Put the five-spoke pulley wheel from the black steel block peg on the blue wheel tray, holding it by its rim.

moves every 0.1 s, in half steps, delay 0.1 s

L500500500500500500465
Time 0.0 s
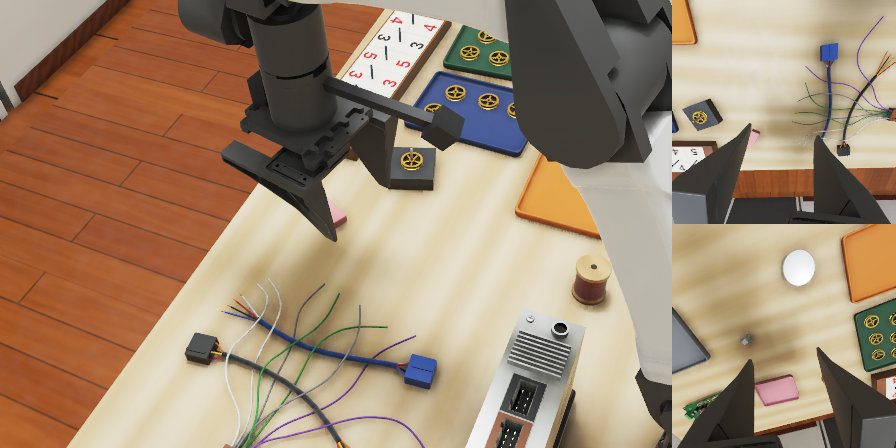C548 R579636493502600498441500419075 L491635374501600499441500419075

L503500507500502500500
L510500519500506500500
L520502543502514502500
L534506573502524502500
L547510595502530502500
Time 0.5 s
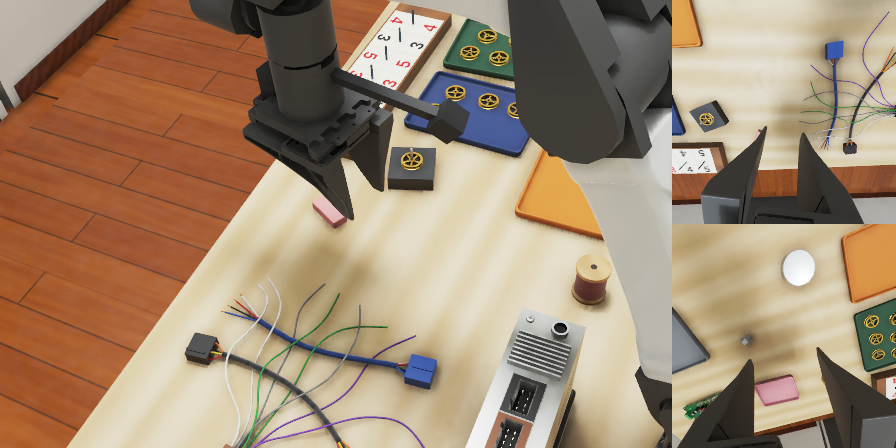C548 R579636493502600498441500419075 L493635379501600500437501423040

L553514608502534502500
L552524614502536502500
L549536617502538502500
L540546600502532502500
L528552572500522502500
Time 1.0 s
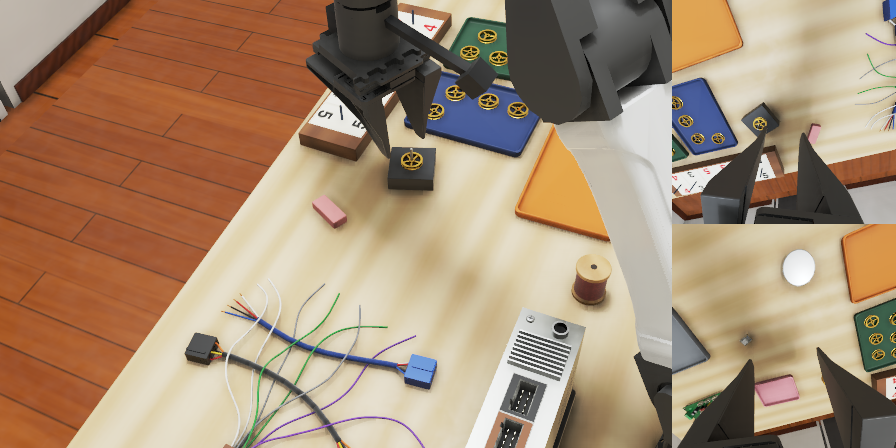C548 R579636493502600498441500419075 L504641404500600503418501443040

L518546543
L507534525500506500500
L500522512
L499514504
hold
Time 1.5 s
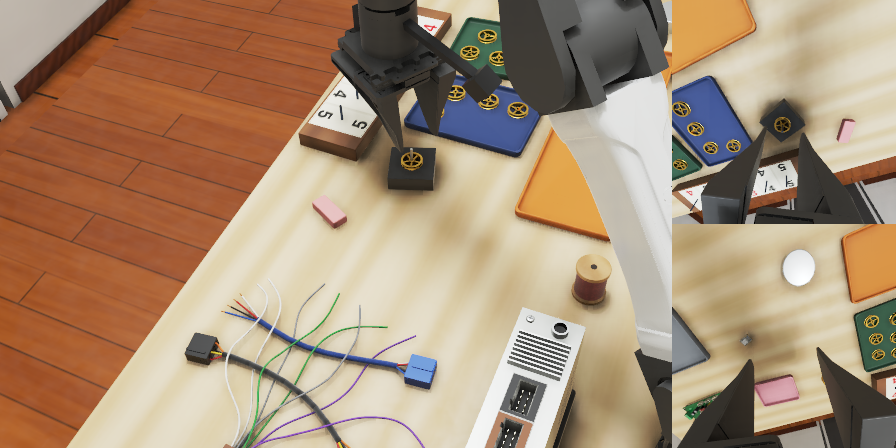C548 R579636493502600498441500419075 L506648410499600503415501447040

hold
L500520502498502500495
L499534504
L495546505500500498500
L495550507
L500544508
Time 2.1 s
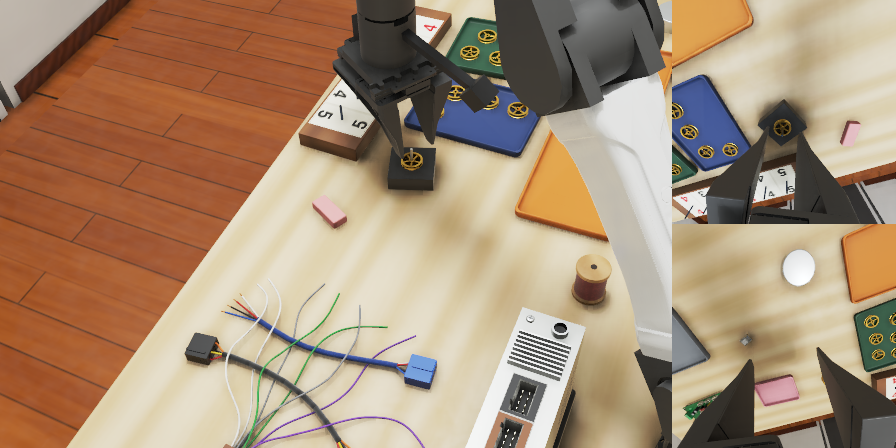C548 R579636493502600498441500419075 L506653411500600503415501447035

L497534505
L496522501
hold
hold
hold
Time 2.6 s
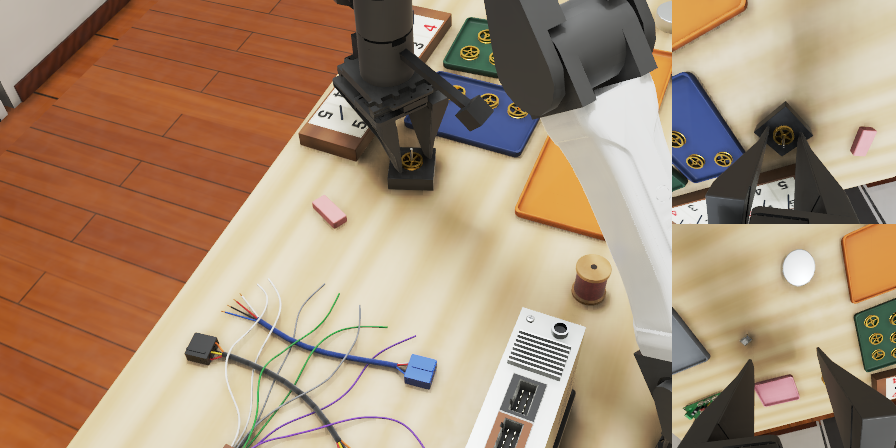C548 R579636493502600498441500419075 L505657412499600504415501447035

L502508498498500498497
L502508498498500498496
L500506498498500500497
hold
L500506498500500498497
hold
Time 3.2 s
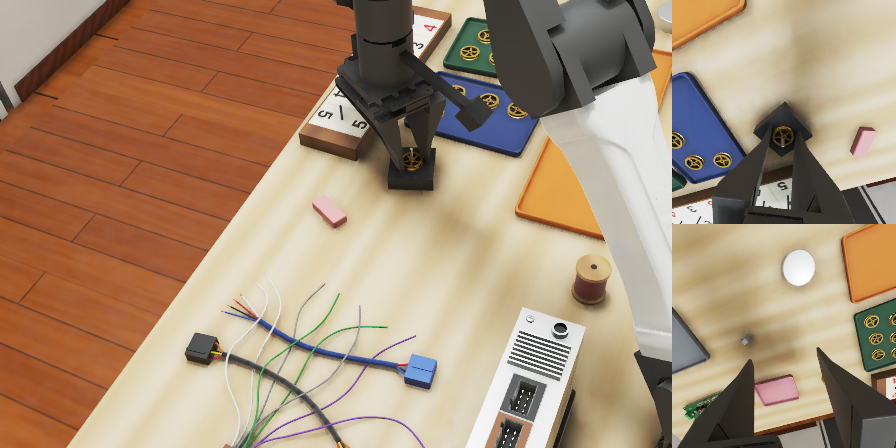C548 R579636493502600498441500419075 L505657412499600503415501447026

L504506499498502498497
hold
L500506498500500500497
hold
L502500498
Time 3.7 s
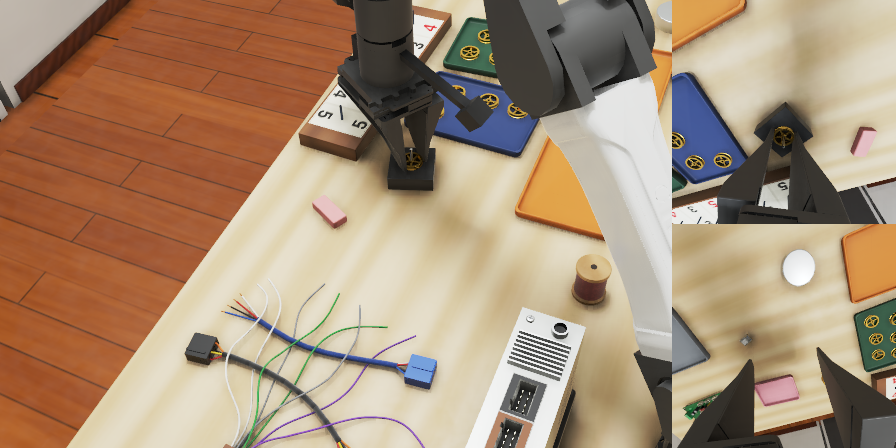C548 R579636493502600498441500419075 L505657412499600503415501448023

L502490498498500498500
L502476500
L500462502
L500456502
L498460500
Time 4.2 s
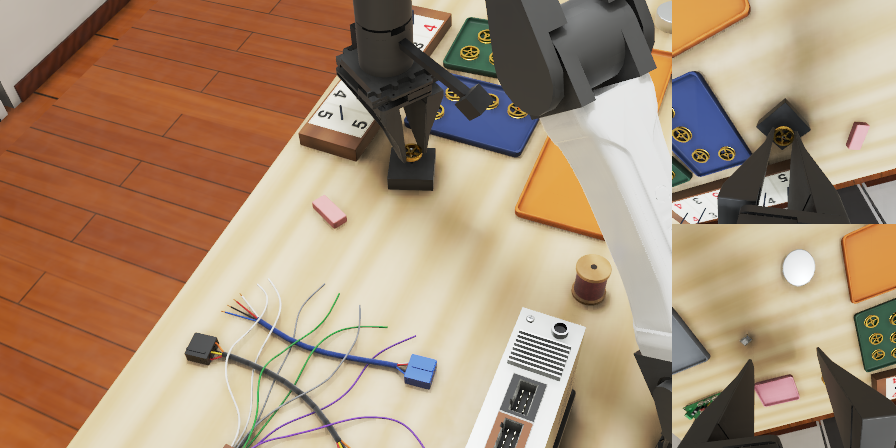C548 R579636493502600498441500419075 L505652411500600503415501448023

L502470502
L502484500
hold
hold
L510498510500504500500
L520498519500506500500
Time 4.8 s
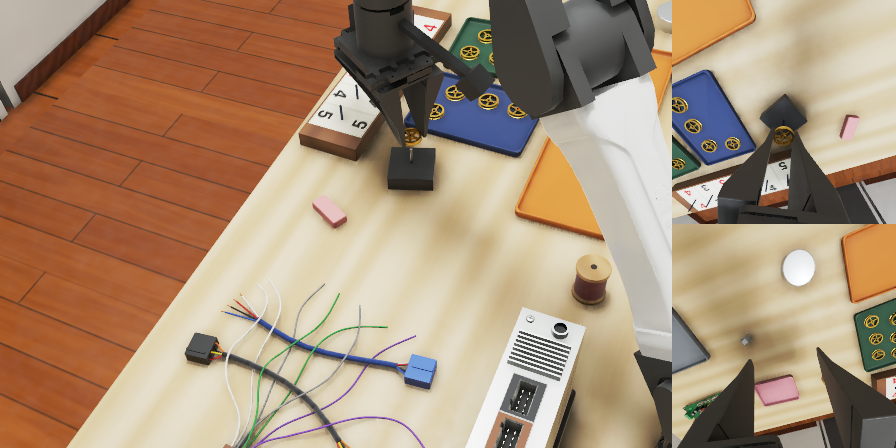C548 R579636493502600498441500419075 L506648412500600503415501448023

L543500533500514500500
L566504546500520500500
L584516557500526500500
L589528562500528500500
L575546553498524500500
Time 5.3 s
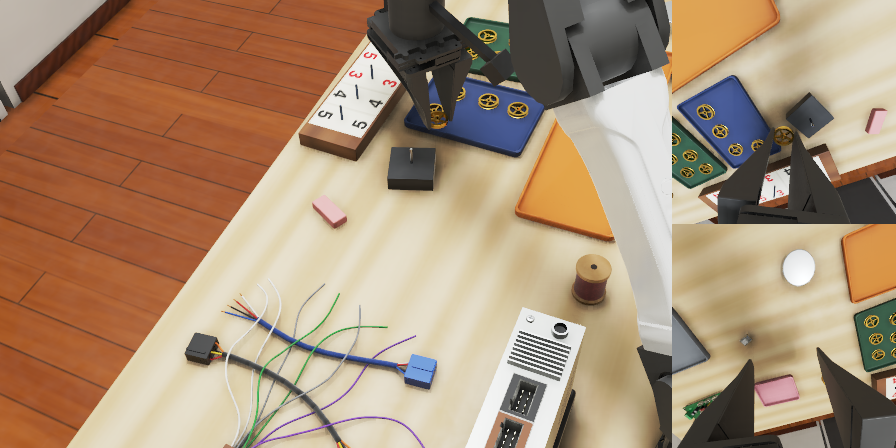C548 R579636493502600498441500419075 L515649419500600504409501457023

L555558542498520500500
L532554530
L516544519
L506534509
L500528502
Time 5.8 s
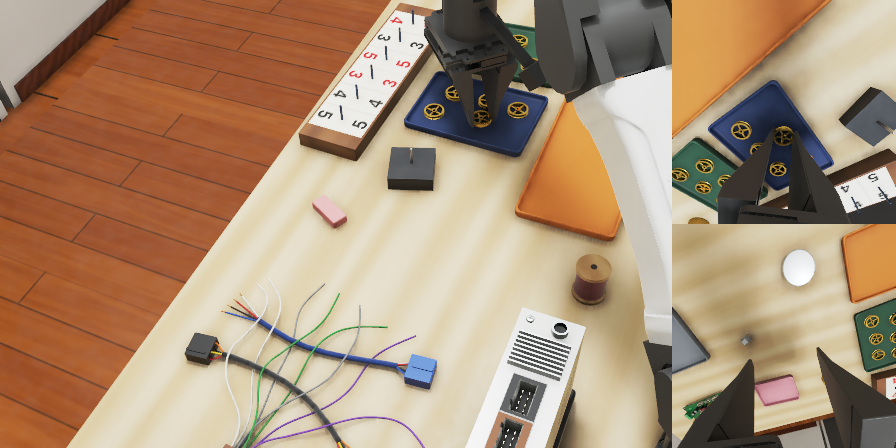C548 R579636493502600498441500419075 L527659428500600503405501470023

L500522500
hold
hold
L500506498498500500509
L500502498
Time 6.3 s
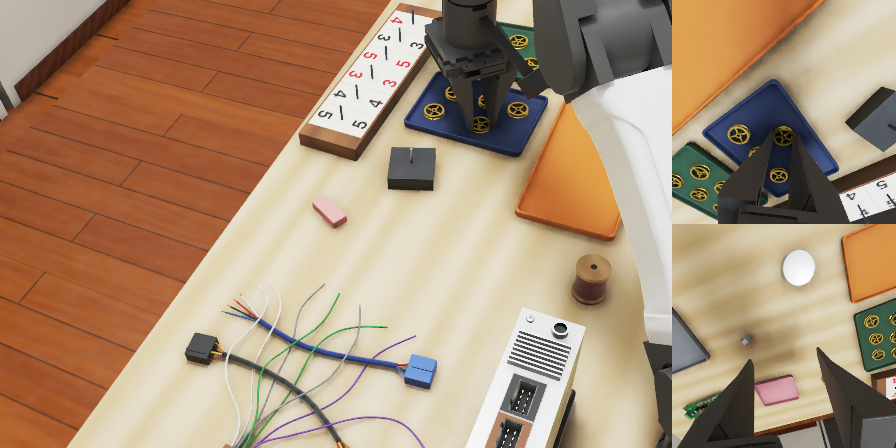C548 R579636493502600498441500419075 L527661428500600504405501470023

L500500498
L502496500
L500488498
L499476496
L504452487
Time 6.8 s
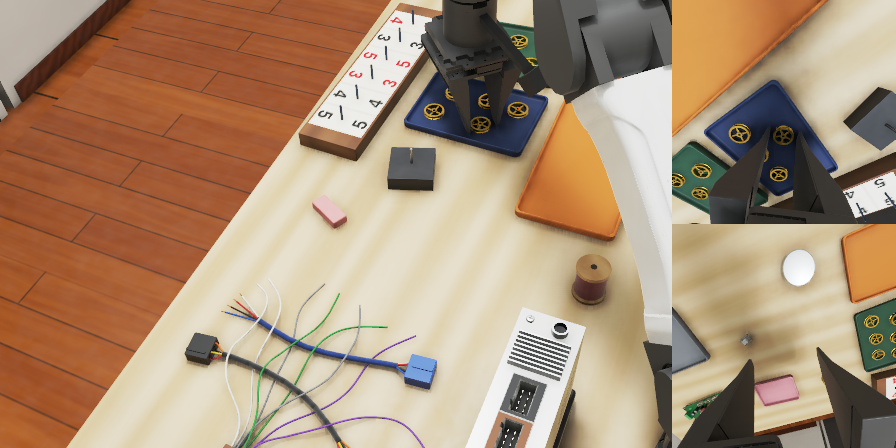C548 R579636493502600498441500419075 L527659428501600503405501470032

L508426478
L512406469
L513404463
L512422465
L509446472
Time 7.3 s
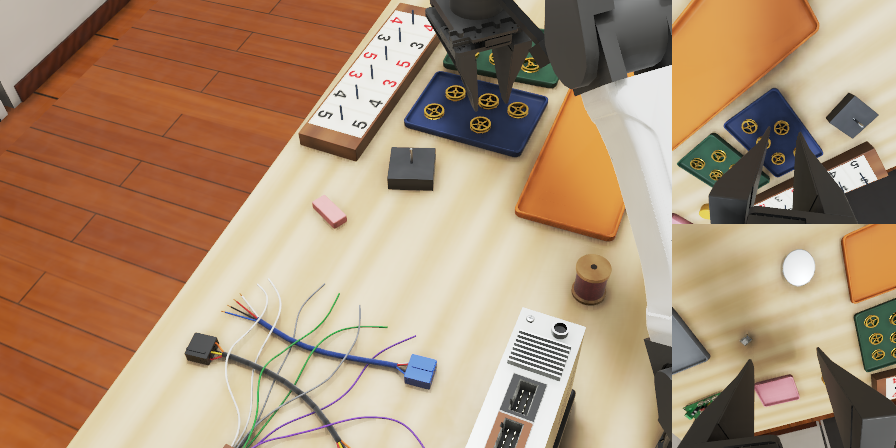C548 R579636493502600498441500419075 L529644422501600503405501470032

L506472480500500500500
hold
hold
hold
hold
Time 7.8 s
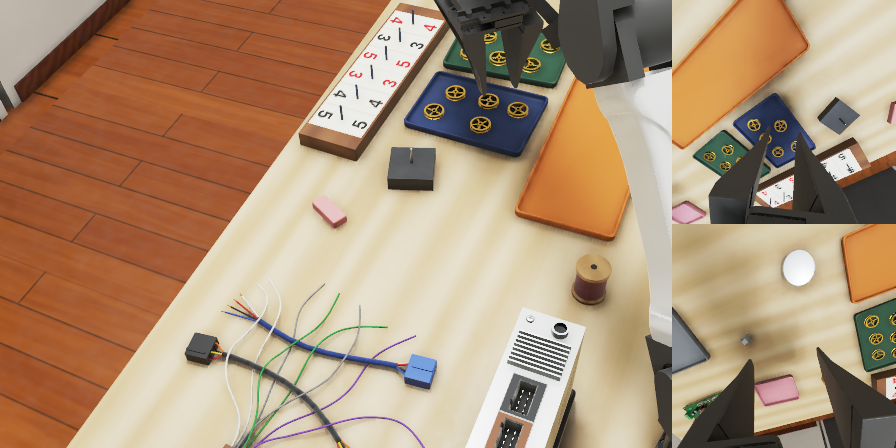C548 R579636493502600498441500419075 L529639419501600503405502470032

hold
hold
hold
hold
hold
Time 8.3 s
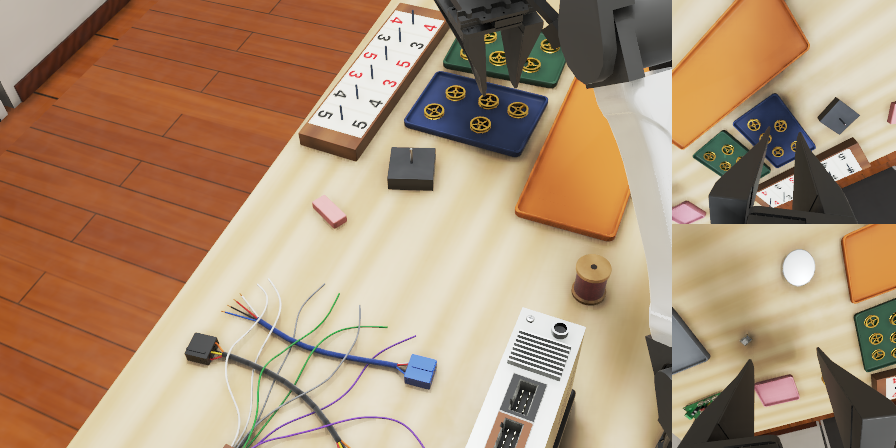C548 R579636493502600498441500419075 L529639419501600503405501470032

hold
hold
hold
hold
hold
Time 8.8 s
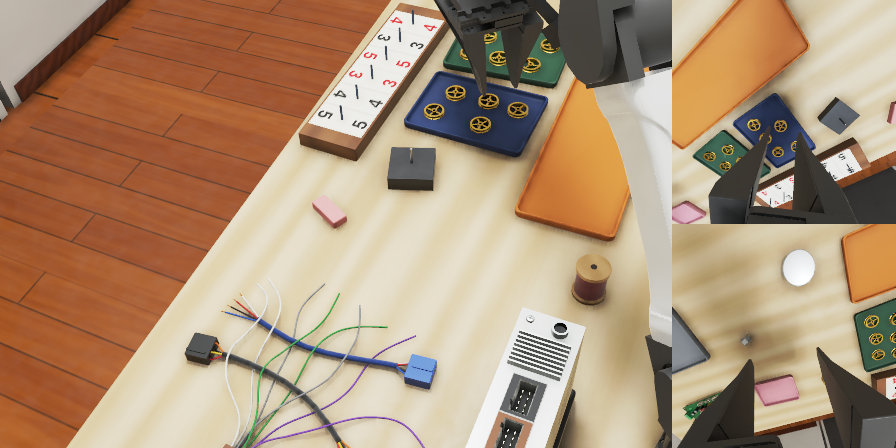C548 R579636493502600498441500419075 L529639419501600503405501470032

done
